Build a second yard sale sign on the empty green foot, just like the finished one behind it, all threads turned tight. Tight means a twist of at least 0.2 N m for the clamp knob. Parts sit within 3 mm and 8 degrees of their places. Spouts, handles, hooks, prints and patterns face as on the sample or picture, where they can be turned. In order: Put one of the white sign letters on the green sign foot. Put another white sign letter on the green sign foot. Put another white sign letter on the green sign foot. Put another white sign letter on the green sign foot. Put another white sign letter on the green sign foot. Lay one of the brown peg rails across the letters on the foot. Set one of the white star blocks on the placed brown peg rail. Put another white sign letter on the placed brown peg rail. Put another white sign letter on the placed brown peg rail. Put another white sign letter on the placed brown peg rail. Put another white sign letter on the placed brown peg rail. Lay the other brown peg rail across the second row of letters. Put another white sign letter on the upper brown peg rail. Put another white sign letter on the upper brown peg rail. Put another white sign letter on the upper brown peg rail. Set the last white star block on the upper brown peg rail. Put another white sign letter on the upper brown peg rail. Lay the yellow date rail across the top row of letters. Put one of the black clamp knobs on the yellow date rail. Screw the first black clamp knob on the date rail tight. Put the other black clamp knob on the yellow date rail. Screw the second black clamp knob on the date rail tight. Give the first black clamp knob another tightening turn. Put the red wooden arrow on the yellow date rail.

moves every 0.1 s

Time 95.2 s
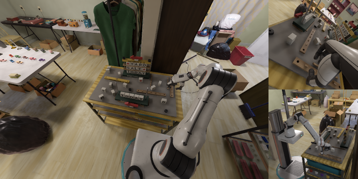C551 R600678396499600500403499525026t524533655i524600656m509562606r486557594l470555584e585567317 E513552

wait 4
R500498500
hold
hold
hold
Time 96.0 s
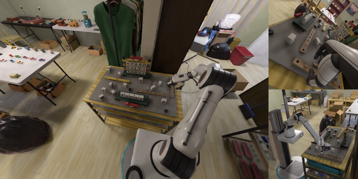C551 R600678397499600500403499525026t524533655i524600656m509562606r486557594l470555584e585567317 E513552

R500507499
R500515499
R501524499
R501528500
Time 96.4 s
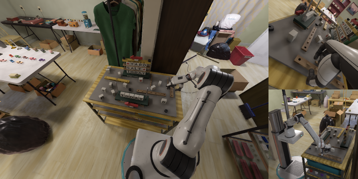C551 R601686397499600500403499525026t524533655i524600656m509562606r486557594l470555584e586570319 E513552

R500525499
R499517499
R499508499
hold
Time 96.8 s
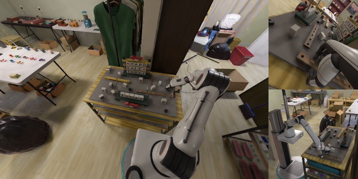C551 R601692397499600500403499525026t524533655i524599656m509562606r486557594l470555584e588574321 E513552

hold
Rt500507500i500495501
Rt501513500i501490501
Ri501489501
Rt500499500i500499500
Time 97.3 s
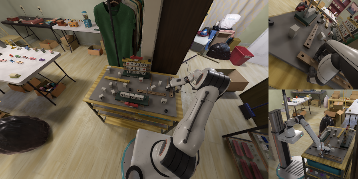C551 R600692397498600500403498525013t524543655i524594657m509561606r486557594l470555584e588574321 E513552

Rt500502497i501494497m500500498r500500498l500501498
R501501498t501510494i503487493m500499495r500500496l501500496
R501499498t502518492i504482491r500500496l501501496
R500498499i503484493m500500495r500500496l501501496
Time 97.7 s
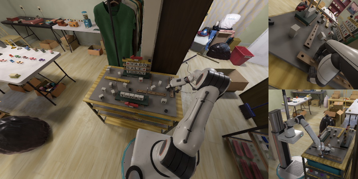C552 R601692397499600500403499525012t524543653i525591655m509561601r486557590l470556581e588574320 E513552

R500499499t502519493i502482493m500500495r500500496l501501496
R499500499r500500496
R499501499m501500496r500501496l500501497
Rm501500496r500501496l500501497
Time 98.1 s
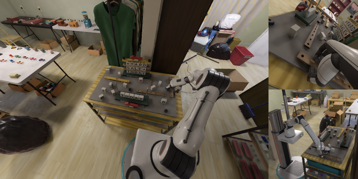C551 R601692397499600500403499525012t524543654i525591656m509561597r486557586l470557577e587574320 E513552

hold
Rm500501496r499501496l500501497
hold
hold
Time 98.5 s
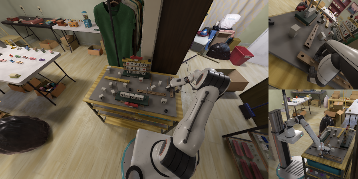C551 R601692397499600500403499525012t524543654i525591656m509562591r486558581l469558573e587574321 E513552

R500494500m500502498r500502498l500501499
R500488499501500499500
R500484499
R500484499501499499500r499502499
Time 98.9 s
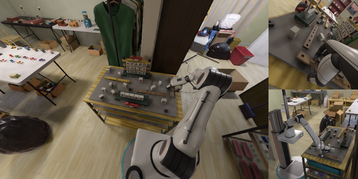C552 R601689397500600501403499525013t524543654i525591656m509564590r486560580l469559572e587571319 E513552

R500490500501499499500
hold
hold
hold
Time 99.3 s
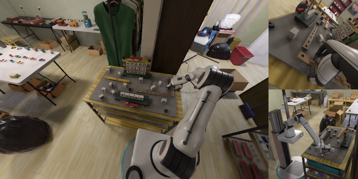C551 R601686397501600502403500524013t524543654i525591656m509564589r485561579l469559572e586570318 E513552

R498489499500501500500
R495478498500502500500
R487466498500504500500
R478460497500507499500
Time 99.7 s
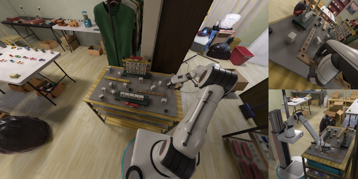C552 R598678396500600502404500527013t524543654i525591656m509564589r485561579l469559572e583564315 E513552

R470458496500510499500
R464459495500512500500
R461463494500513500500
R458466494500514499500
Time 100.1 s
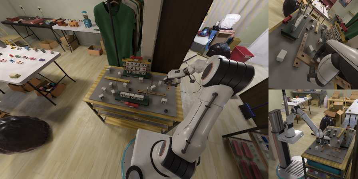C551 R583661395502600502410501544013t524543654i525591656m509564589r485561579l469559572e571547304 E513552

R455468494500515499500
R454470494500516500500
R454472493500516500500
R453474493499517499500
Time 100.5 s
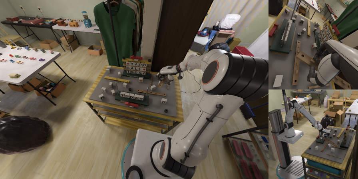C551 R563648392504600500423503564013t524543654i525591656m509564589r485561579l469559572e558535290 E513552

R452476494499517499500
R450477494500517500500
R452480493500517500500
R454483493500517500500
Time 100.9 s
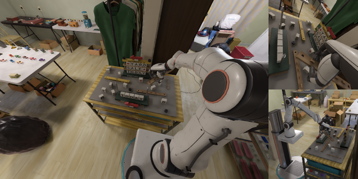C551 R543639390505600498443505582013t524543654i525591656m509564589r485561579l469559572e548529276 E513552

R456484494500516501500
R460486494501514501500
R462488494501513501500
R463490494500512501500
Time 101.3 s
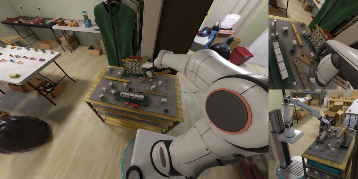C551 R524633387504600497463504593013t524543654i525591656m509564589r485561579l469559572e544527266 E513552

R464491494500512501500
R463491494501513502500
R464492493501513502500
R463493493500513501500
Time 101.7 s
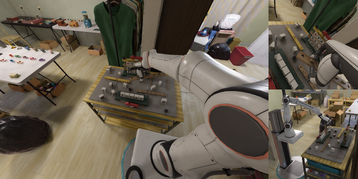C551 R508630385502600497481503598013t524543654i525591656m509564589r485561579l469559572e543527263 E513552

R461494493500513501500
R459494492502514501500
R456495491502515500500
R455498491502515500500
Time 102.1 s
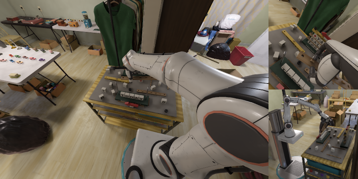C551 R490628382501600499502501600013t524543654i525591656m509564589r485561579l469559572e540527265 E513552

R455501491502515500500
R467506493502512500500
R480509495501507500500
R492507497500503500500
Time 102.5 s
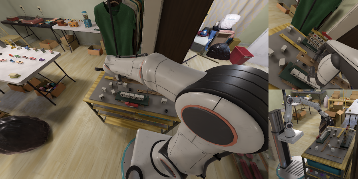C551 R475630379501600502520498598013t524543654i525591656m509564589r485561579l469559572e533529270 E513552

hold
R501499500
hold
hold
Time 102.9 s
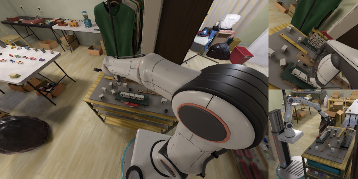C551 R474631379501600501521498598013t524543654i525591656m509564589r485561579l469559572e532529271 E513552

hold
R502499499
hold
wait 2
R502503498500501500500
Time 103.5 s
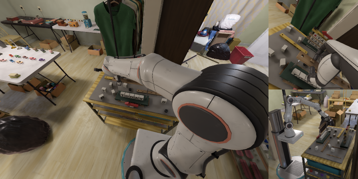C551 R475631379501600501521498598013t524543654i525591656m509564589r485561579l469559572e532529270 E513552

R503507497
R504509497501501500500
R504507497
R503504498
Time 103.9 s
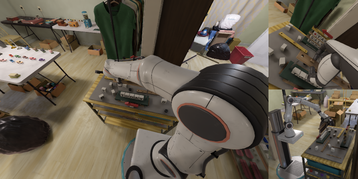C551 R476634378501600502522498597013t524543654i525591656m509564589r485561579l469559572e532529271 E513552

R501500499
hold
hold
R501501499
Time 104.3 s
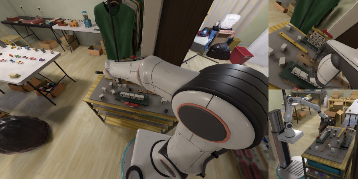C551 R476634378501600502522498597013t524543654i525591656m509564589r485561579l469559572e532529271 E513552

R501503500
R501504500
R501505499
R501506499
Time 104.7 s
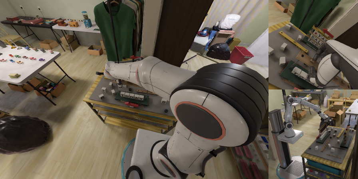C551 R476637378501600502522498597013t524543654i525591656m509564589r485561579l469559572e532529271 E513552

R501507499
hold
hold
hold
hold
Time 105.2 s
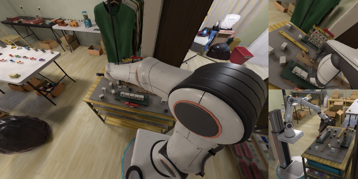C551 R476638378501600502522498597013t524543654i525591656m509564589r485561579l469559572e531529272 E513552

R501501500
R501503500
R501503499
R501502499
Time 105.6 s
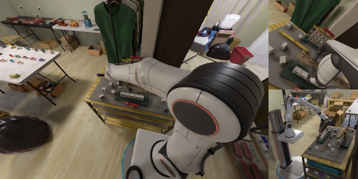C551 R476640378501600502522498597013t524543654i525591656m509564589r485561579l469559572e531529272 E513552

R501503499
R501504499
hold
hold
hold
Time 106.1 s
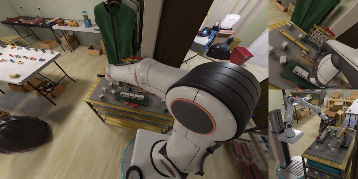C551 R476641378501600502522498597013t524543654i525591656m509564589r485561579l469559572e530530273 E513552

R501504499
R501510499
R501516499
R501520499
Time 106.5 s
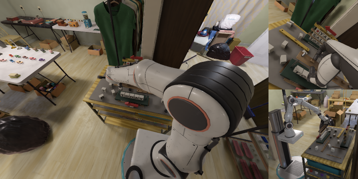C551 R476645378501600502522498597013t524543654i525591656m509564589r485561579l469559572e529530275 E513552

R501524499
R501524499
R501526498
R501525499
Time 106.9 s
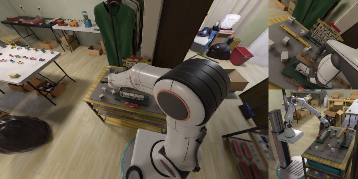C551 R476655378501600502522498597013t524543654i525591656m509564589r485561579l469559572e525532279 E513552

R501526499
R501525498
R501523498
R501520499
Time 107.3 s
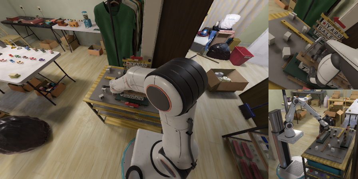C551 R476668378501600502522498597013t524543654i525591656m509564589r485561579l469559572e521535285 E513552

R501516499
R501511498
R501505498
hold
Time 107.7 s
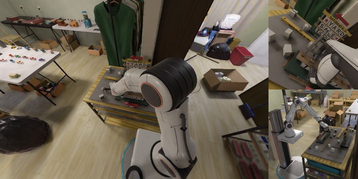C551 R476673378501600502522497597013t524543654i525591656m509564589r485561579l469559572e519537287 E513552

hold
R501499499t502510496i502490496
R501498499t500499500i500499500
Ri500501500
Rt500498500i500502500
R501498499t500498500i500502500
Rt500497500i500502500
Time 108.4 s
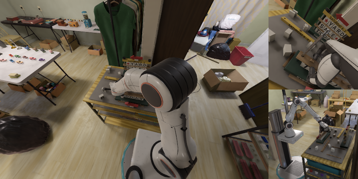C551 R476673378501600503522497597017t524540654i524594656m509564589r485561579l469559572e519537287 E513552

Rt499494500i499505500m500499506r500498505l501498504
Rm500499508l500498504
Rm500499508r500497510l501497508
Rm499500508r500499506l500499505
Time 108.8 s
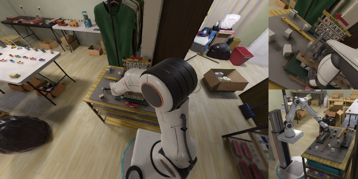C551 R476673378501600503522497597024t524535654i524599656m509563598r485558587l469556579e519537287 E513552

R500496499m499499508r500500505l501500505
R500490499r500500503l501500502
R501483499r500500503l501500502
R501478500m500500501r500500503l501500502
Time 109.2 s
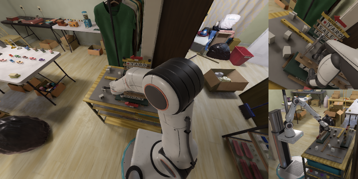C551 R476668378501600503522497597024t523535654i524599656m508562605r486558591l469556582e520536285 E513552

R501478500r500499502
R500482500r500499502l501499502
R501489499
R501495499
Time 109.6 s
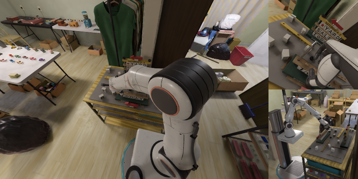C551 R476662378501600503522497597024t523535654i524599656m508562605r486557594l470555584e523533282 E513552

hold
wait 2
Rt500499502i500502503m500500502
Rt501492511i500512513m499501516
Rt500476521i503530521m498516546
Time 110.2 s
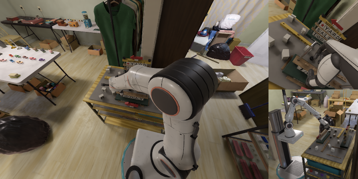C551 R476662378501600502522497597033t524530661i523607666m508561615r486557594l470555584e523533281 E513552

Rt502463520i504542516m499558566
Rt499459509i507535506m501576555
Rt498473501i508518500m502563526
Rt497487498i506506499m502538504
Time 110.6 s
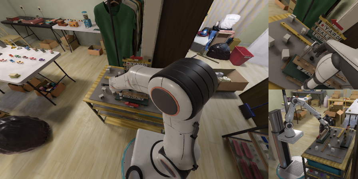C551 R476662378501600502522497597130t523488676i530647677m508632679r486557594l470555584e523533281 E513552

Rt498496499m501517499
Ri501500500
hold
hold
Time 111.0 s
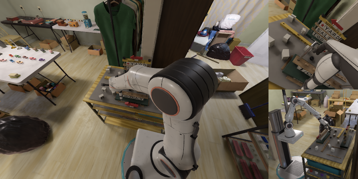C551 R476662378501600502522497597136t521484675i533647678m509649678r486557594l470555584e523533281 E513552

R502492503t500506501i501500500m500499500
R505485509499501500500t500511501i500493500m500493500
R509481522498504499500t500516501i500488500m500488500
R511483534497505499500t500513500m500488500
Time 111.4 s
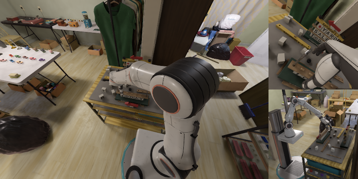C551 R478656385502600500526499597119t521498677i533637678m509640678r486557594l470555584e524533282 E513552

R508489543497506498500t500513500i500490499m500488500
R503497547497508496500t500513500i500488500m500488500
R494507547498509494500t500516500i500487500m500488500
R487516543499508493500t500514500i500486500m500488500
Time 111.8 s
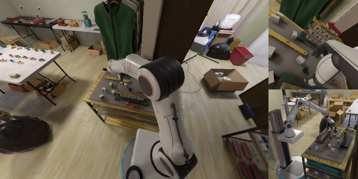C551 R478656405508600494537503593088t521515676i533623678m509625678r486557594l470555584e518542297 E513552

R483522537500508493500t500511500i500487500m500488500
R483524530500507494500t500502500i500489500m500488500
R488522519501504496500t500501500i500495500m500490500
R494517509501502498500t500501500i500497500m500495500
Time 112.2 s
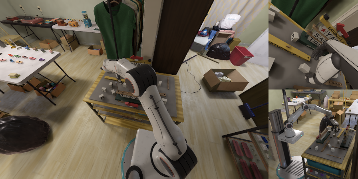C552 R473666416515598491545501589069t522521676i533611678m509611678r486557594l470555584e507559311 E513552

R499508502502501499500m500499500
R500502500t501513499i500493500m500495499r500500497l500500498
Rt500501500i500499500m500499500r501500500l501500500
Rt500510499i500495500m500494499r500500498l500500498
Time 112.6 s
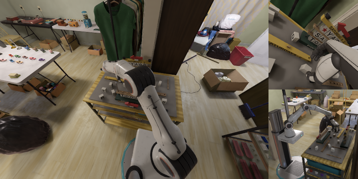C551 R472667416515598492546500589059t522528676i533607678m509608677r486557593l470555583e505561312 E513552

R501500499t499499500i500498500m500499500r500500502l500500501
R503505497t499506500i500492500m500493500l500500501
R505513496t500509501i500489500m500489501
R506522495i500489500
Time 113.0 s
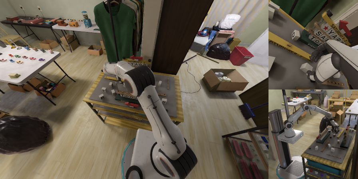C551 R473672416515598492546500589042t521535677i533597678m509599678r486557594l470555584e505561313 E513552

R506527495501501500500t500510500i500489500m500489500
R505523496t500510500i500490500m500488500
R504516497t500502499i500499500m500498499r500500499
R503508498500500501500t501511497i499495498m500495498r500501496l501501497
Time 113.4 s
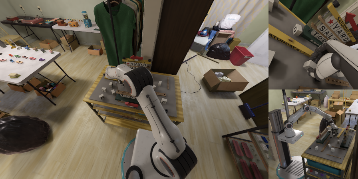C551 R475681415516599493546499589025t521543677i534588678m509589678r486557594l470555584e504564315 E513552

Rt502520493i499491497m500492496r500500496l501501496
Rt502525492i498488496m499488496r500500496
Rr500500496l501501496
Ri498487496m499489496r500500496
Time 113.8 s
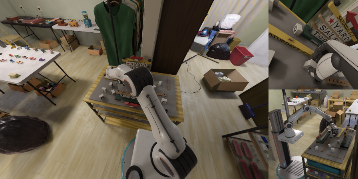C551 R475682415515599493546500589021t522546675i533588677m508589677r486557588l470557579e504564315 E513552

Rr500501496l501501497
R500498498r500501496l500501497
R500497498r500501496l500501497
hold
